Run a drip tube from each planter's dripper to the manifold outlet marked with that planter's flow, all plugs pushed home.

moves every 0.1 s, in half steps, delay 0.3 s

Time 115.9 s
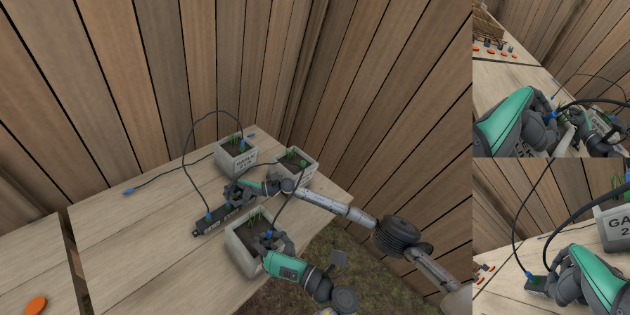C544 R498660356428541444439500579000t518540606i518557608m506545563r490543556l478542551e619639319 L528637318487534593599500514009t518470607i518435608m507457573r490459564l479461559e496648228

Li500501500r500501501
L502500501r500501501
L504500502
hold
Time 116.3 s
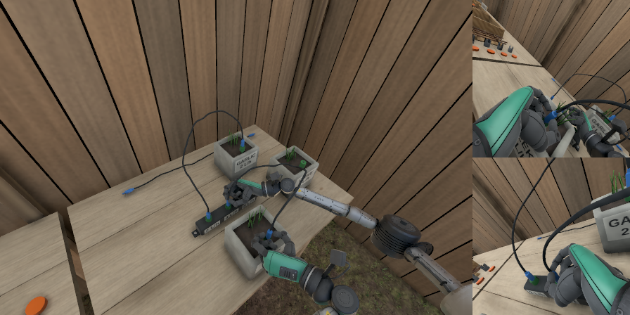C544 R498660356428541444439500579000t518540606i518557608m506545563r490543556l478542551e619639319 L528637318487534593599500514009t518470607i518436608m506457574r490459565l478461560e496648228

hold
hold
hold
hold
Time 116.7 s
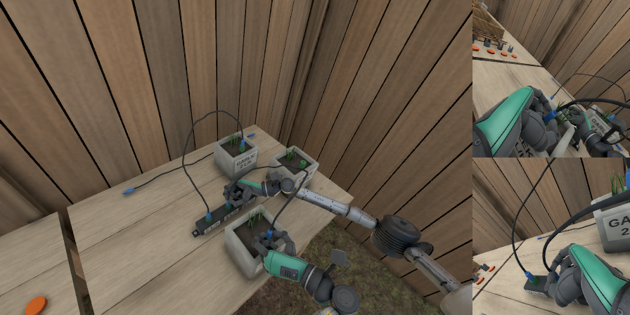C544 R498660356428541444439500579000t518540606i518557608m506545563r490543556l478542551e619639319 L528637318487534593599500514009t518470607i518436608m506457574r490460566l478461560e497648229

hold
L500486504t500499499
L501476507t500496498i500504498m500500499l501500499
L502482505t500498500i500502500m500499500l501500500
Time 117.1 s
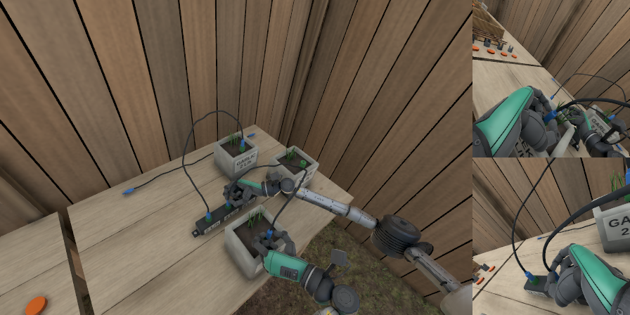C544 R498660356428541444439500579000t518540606i518557608m506545563r490543556l478542551e619639319 L528637318487534593599500514009t518470607i518436608m506457574r490460566l478461560e497648229

L501494503t500496500i501505500
hold
Li501505500
Lt500498500i500505500
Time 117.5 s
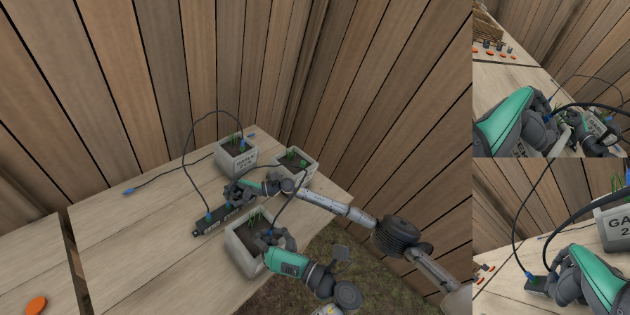C544 R498660356428541444439500579000t518540606i518557608m506545563r490543556l478542551e619639319 L528633319487534593599500514004t518467606i518440608m506456574r490460566l479461559e497647230

Li500505500
Lt500501499i500501499
Lt501493496i502508495m500501498r500500498l500500498
Lt502486492i503513491m500500497r500500497
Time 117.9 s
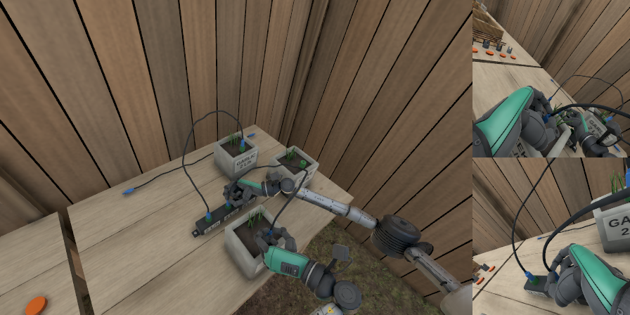C544 R498660356428541444439500579000t518540606i518557608m506545563r490543556l478542551e619639319 L528633319487534593599500514000t518465606i519444608m506456574r490460566l479461559e497647230

Lt502484491i503515490m500500497r500500497l500500497
Lt501487494i502512493m500500497r500500497
Lt501487494m500500497r500500497l501499498
L500502500t501487493i502513492m500500497r500500497l501499498
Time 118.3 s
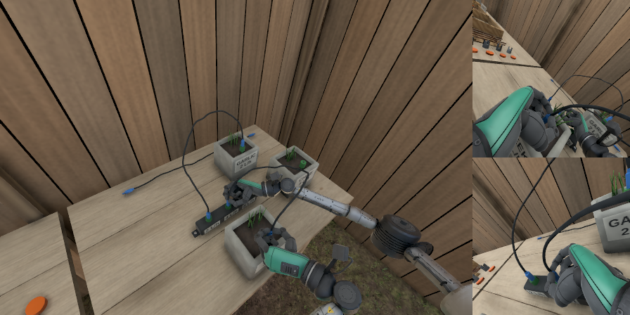C544 R498660356428541444439500579000t518540606i518557608m506545563r490543556l478542551e619639319 L528633319487534593599500514000t518463605i519446607m506456572r490460563l479461557e497647230

L498506499t502486493i503514492m500500497r500500497l500499498
L496508500
L496512500t502485491i503515490m500500497r500499498l500500498
L497520501t502484491m500500497r500499498l500499498
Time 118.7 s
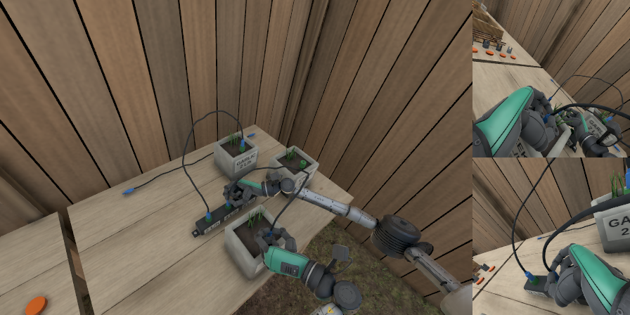C544 R498660356428541444439500579000t518540606i518557608m506545563r490543556l478542551e619639319 L528633319487534593599500513000t518463605i519446607m506456567r490460559l479459554e497647230

L498524499m500500497l500499498
L500524500i503515491m500499498r500499499
L500522500e496502498
Le496500498
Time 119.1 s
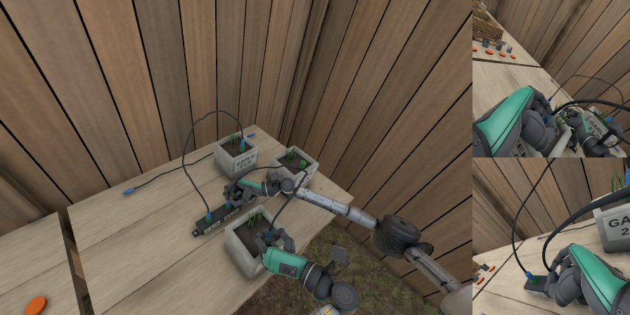C544 R498660356428541444439500579000t518540606i518557608m506545563r490543556l478542551e619639319 L527634319487533594599500513000t518463605i519446607m506456564r490459557l478459552e497648229

Lr499499499l500500499
hold
hold
hold
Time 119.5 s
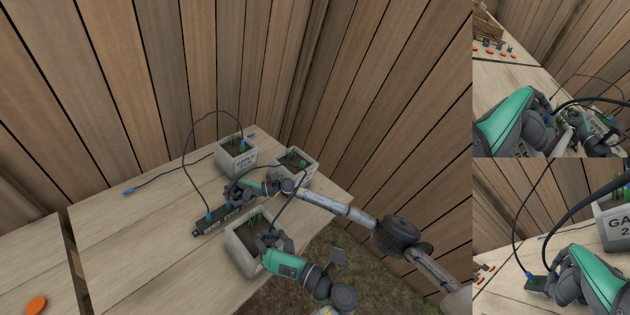C544 R498660356428541444439500579000t518540606i518557608m506545563r490543556l478542551e619639319 L527635319487533593599500513000t518463605i519446607m506455563r490458556l478458551e496648229

hold
hold
hold
L499508502500492500500t501486493i502513492r500499500
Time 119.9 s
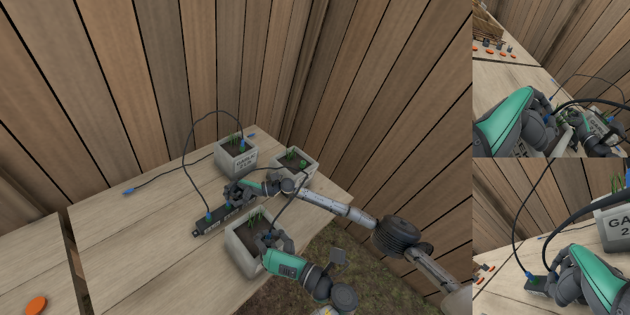C544 R498660356428541444439500579000t518540606i518557608m506545563r490543556l478542551e619639319 L527635319487533593599500513000t518463605i519446607m506455563r490458556l478458551e496648229

L502502501500482500500t501488494i502512493e529512518
L504500502500474500500t501489495i502511494e560538524
L503500504500468500500i502510494e608580516
L501502503500462500500t501490495e631584511
L500504500500460500500i502510495e622556510
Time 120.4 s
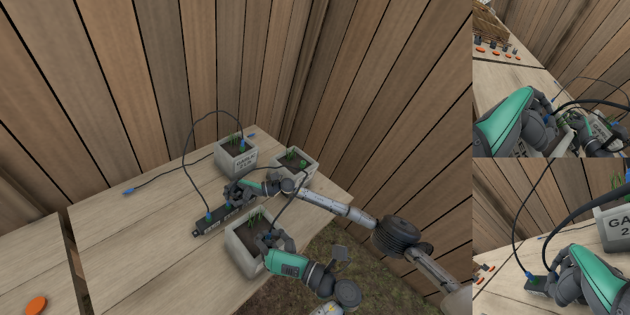C544 R498660356428541444439500579000t518540606i518557608m506545563r490543556l478542551e619639319 L527635319475533591596499527000t518463605i519446607m506455563r490457556l478458551e503651232

L500504500499468502500t500494497i501506496m500500502r500501502l501501501e591528509
L500502500499478502500t500500499i500498499m500501507r500501504l501502505e562512507
L498500499500488500500t500504501i499493500m500501506r500503507l501502507
L497494501500494500500t500505501i499492500m500501508r500502507l500501506
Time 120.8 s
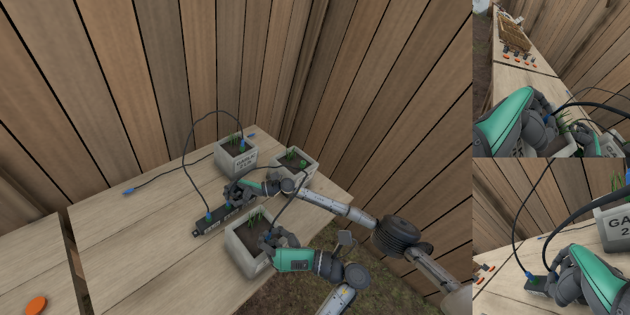C544 R498660356428541444439500579000t518540606i518557608m506545563r490543556l478542551e619639319 L527635319454533582587499549000t518464605i519446608m506455564r490458557l478459551e527664234

L494480506t500504502
L493466508l500500502
L485456503i500500501r500500502
L475452495i500501500l501500501
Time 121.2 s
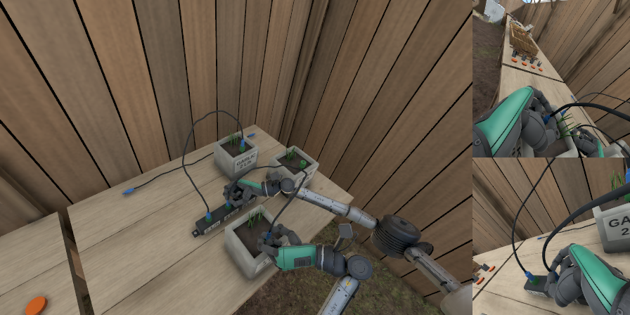C544 R498660356428541444439500579000t518540606i518557608m506545563r490543556l478542551e619639319 L526633319450533580585499553006t518468606i518438607m507457573r490460564l478461558e531663236

L466458488t500499499
L461466483
L459478480
L460486478
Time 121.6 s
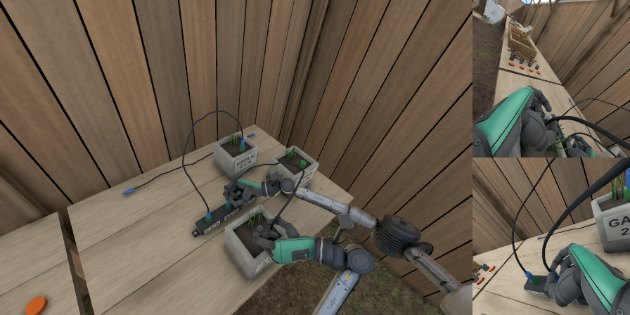C544 R498660356428541444439500579000t518540606i518557608m506545563r490543556l478542551e619639319 L521623318450533580585499553007t518469607i518438608m507457574r490460566l479461560e529660238

L468494480t500499500e473506487
L476500485e475504488
L486502492
hold
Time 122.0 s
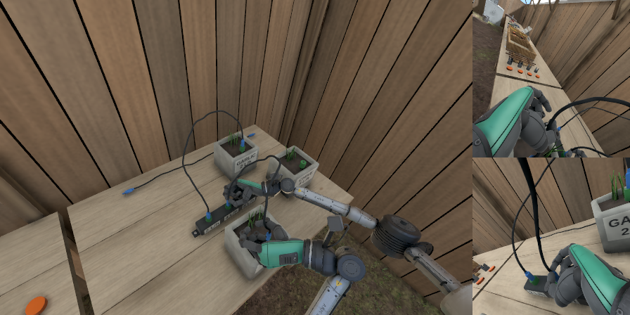C544 R498660356428541444439500579000t518540606i518557608m506545563r490543556l478542551e619639319 L512620314451533580585500553006t517469606i518438608m507457574r490460566l479461560e523661236

hold
hold
hold
hold
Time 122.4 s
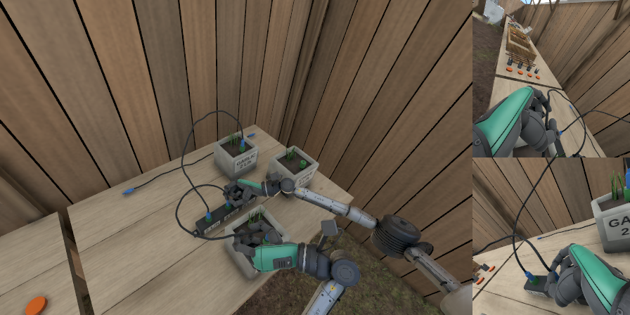C544 R498660356428541444439500579000t518540606i518557608m506545563r490543556l478542551e619639319 L511620313450533580585499553006t518468606i518438608m507457574r490460566l479461560e521661235

hold
hold
hold
hold
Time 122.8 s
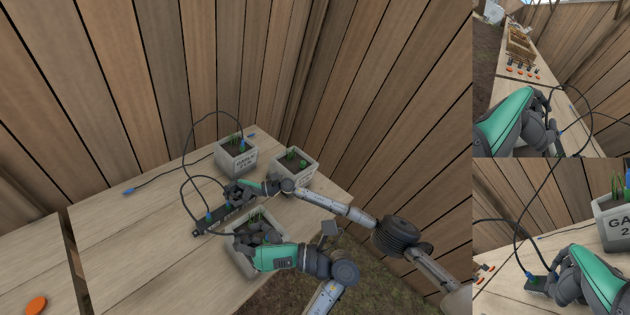C544 R498660356428541444439500579000t518540606i518557608m506545563r490543556l478542551e619639319 L511620313450533580585499553006t518468606i518438608m507457574r490460566l479461560e521661235

hold
hold
hold
hold
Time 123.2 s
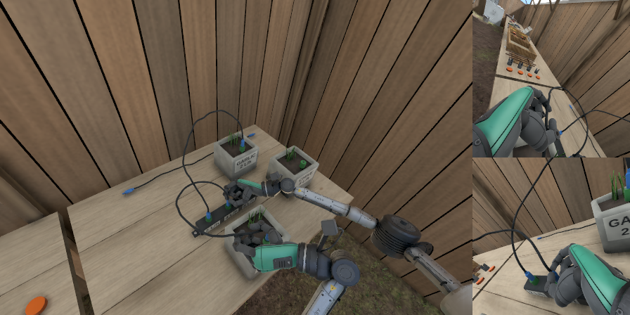C544 R498660356428541444439500579000t518540606i518557608m506545563r490543556l478542551e619639319 L511620313450533580585499553006t518468606i518438608m507457574r490460566l479461560e521661235

hold
hold
hold
hold
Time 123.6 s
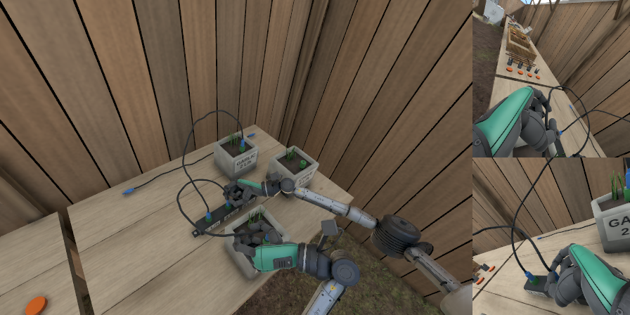C544 R498660356428541444439500579000t518540606i518557608m506545563r490543556l478542551e619639319 L511620313450533580585499553006t518468606i518438608m507457574r490460566l479461560e521661235

hold
hold
hold
R502502501 L505498503
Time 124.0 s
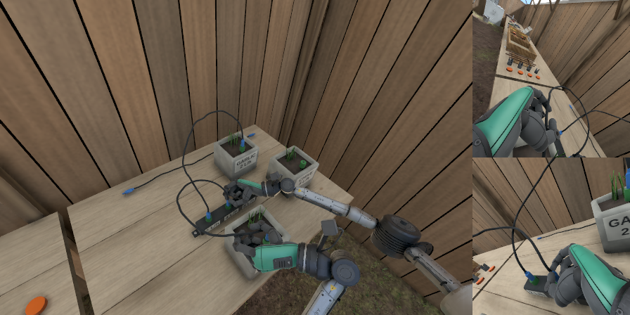C544 R498660356428541444439500579000t518540606i518557608m506545563r490543556l478542551e619639319 L511620313450533580585499553006t518468606i518438608m507457574r490460566l479461560e521661235

R502500501i503485490 L513498505
R503498499t501509494i502490493m500499502r500499502l500499501 L516498509
R503496499t500497500i500501498m500500506r500499503l501498505 L518498510t500503500i500498500
Rt499487501i499509500m500498508r500498508l501499506 L519498511
R504492502t500486501i499511500m500500505r500499505l501498507 L519500511t500503500i500497500
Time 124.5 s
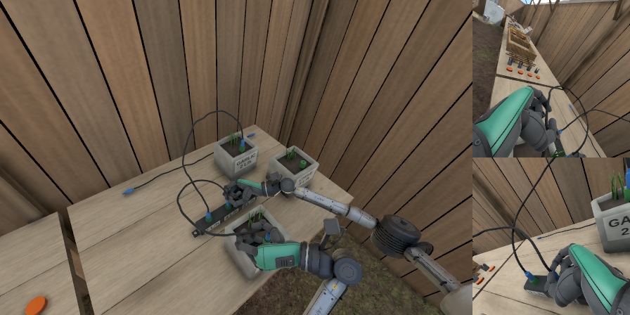C544 R498660356428541444439500579000t518540605i519557608m506545564r490543556l478542551e619639319 L513620314450533580585500553005t518468606i518438608m507457574r490460566l479461560e523660236

R511480506 L518500510t500503500i500497500
R519464515t500496500i500503500m500500504r500500502 L517500507i499497500e519500506
R523450520 L516500504t499504500i499497500e520502504
R526442519t500501500i500499500r500500502 L516498500e517504502
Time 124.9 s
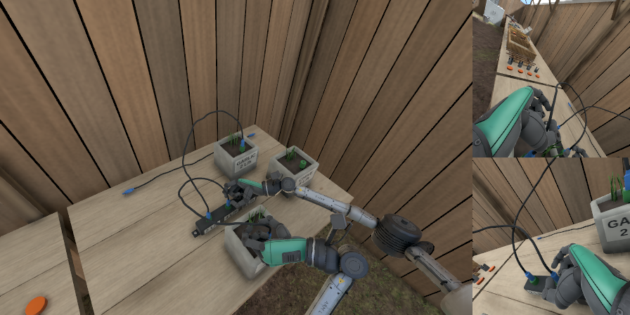C544 R499658357428541444439500579014t518526606i517568607m506544571r490541563l479539559e620638319 L517620316450533580585500553011t518471606i518435608m507457574r490460566l479461560e526659238

R528432520504500497500 L516498493i500498500e519506499
R528424520508500493500r500499501 L519498483t500501500e524514493
R530414521512500486500r500499501 L521496466497504501500e530522487
R531412522518500480500 L521492450492506502500e529530480
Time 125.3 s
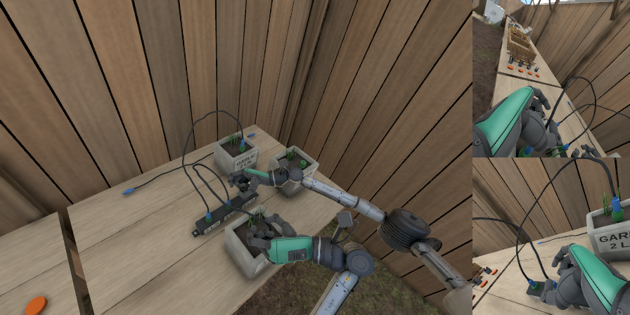C544 R505646361428542445439500579014t518526606i518568607m506543575r490541565l479539559e624632321 L520620316450533580585500553016t517475606i517431608m507457574r490460566l479461560e530660238

R530408521522502476500 L502486439483512502500t500497500i500503499r500500499l500500499e514528478
R530410521524502472500 L480480437476518503500t500499500i500502500r500499500l500501500e494522478
R530418524526502473500 L460478439472522505500t500497499i500503499r500500499l500500499e480514482
R530428524526502473500 L448476449472522505500t500500501i500500501r500500501l500500501e473508487
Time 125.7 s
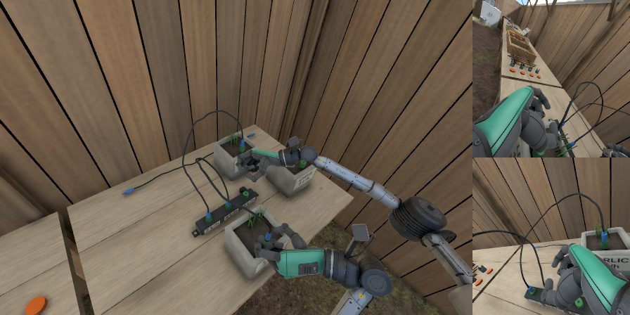C544 R512627366435558451439498579013t518527606i518567607m506543575r490540566l479539559e626618323 L523618307454538580588504548016t517475606i517431607m507457574r490460566l479461559e535665234

R533442527524502472500 L443478455470522504500t500501500i500499500e472502494
R536450529524500472500 L441478458469522506500e474496497
R538460530526500473500 L438480464469522506500e477492501
R539466528526502473500 L436480467470524504500r500500499e478486506
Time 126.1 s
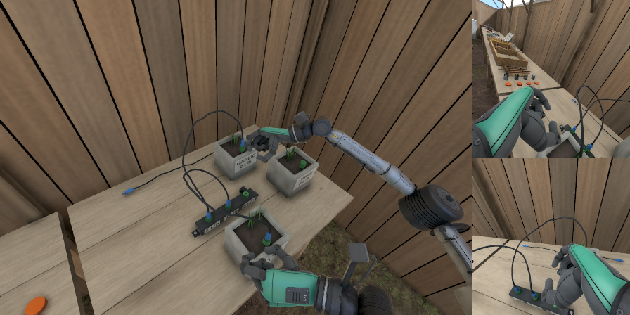C544 R519612372448578465440496580013t518527606i518567607m506543575r490540566l479539559e623604322 L513614295466554578594516530014t517473606i517433608m507457574r490460566l478461560e530667231

R541474529524502472500 L431480471470524504500e478482511
R542480532524502472500 L429482475469522506500e481478514
R542486535525502475500 L427484478471522507500e483474518
R542490535525500475500 L428484481472522505500e484470521
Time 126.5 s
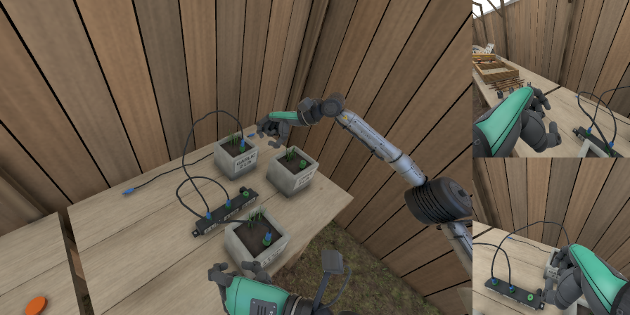C544 R530605381468593483439493579013t518527606i518567607m506543575r490540566l479539559e620596320 L497610287479571567597524505015t517474606i517432607m507457574r490460566l478461560e525665233

R545492534524500472500 L427486483469522506500e483464523
R542490532524502472500 L425486486469524506500e479458522
R540492531523502474500 L421486491472524505500e470456518
R536494529521502478500 L418488496472522505500e457454511
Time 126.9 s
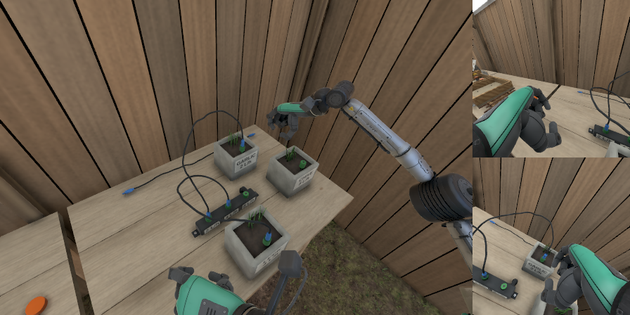C544 R539603388484599499438491578013t518527606i518567607m506543575r490540566l479539559e620591318 L484607283485582555595527485015t517474606i517432607m507457574r490460566l478461560e521658237

R529496523516500484500 L417490502469522506500e443454500
R520498513510500490500 L416490507471522507500e426456485
R509498505506500494500 L412490511471522507500e413456468
R502498501 L410492514471524507500e406452455
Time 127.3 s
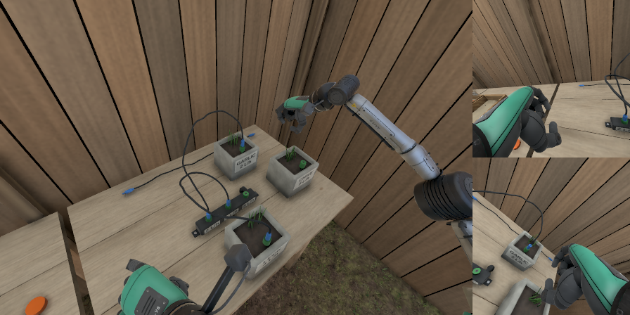C544 R548602394501599513437490577013t518527606i518567607m506543575r490540566l479539559e620589318 L466605282490592537589525462015t517474606i517432607m507457574r490460566l478461560e512647240

R498498499500500500500 L408494518471524507500e410444448
L408496522471522507500e422434448
L408496522472522505500e441424458
L408498522472522505500
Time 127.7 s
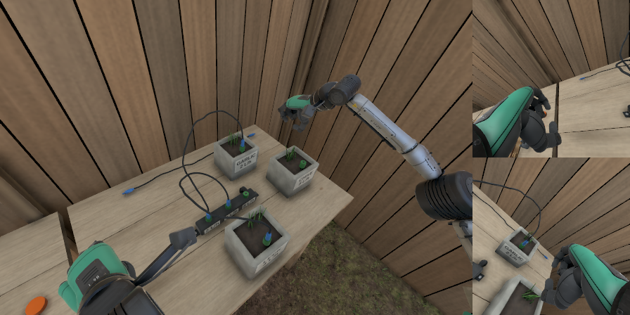C544 R549602395504599516437490577013t518527606i518567607m506543575r490540566l479539559e621589318 L447604284491598517580518442015t517474606i517432607m507457574r490460566l478461560e493636232

L412498522474522506500
L422500521477520505500
L439500515481514506500
L458500509488508505500
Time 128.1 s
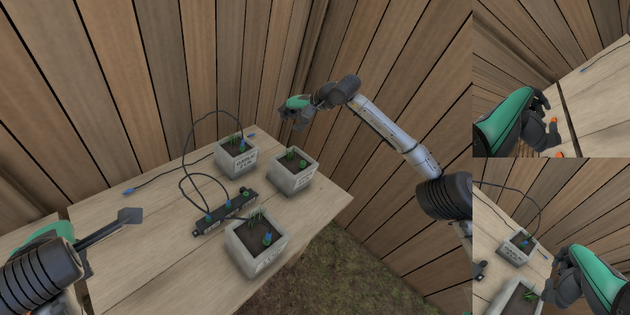C544 R549602395503599516437490577013t518527606i518567607m506543575r490540566l479539559e621589318 L425603289488599495566504425015t517474606i517432607m507457574r490460566l478461560e484617227

L479500505495504504500
L493500501
hold
hold
